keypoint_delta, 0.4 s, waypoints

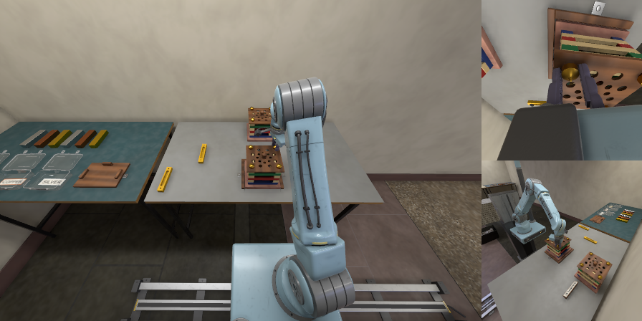R 169 554 594, 0 100 0, 33 0 -94, 24. Base. Camera 713, 0 75 66, 100 0 0

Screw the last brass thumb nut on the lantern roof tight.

R511501499534501485463500512 B500500500
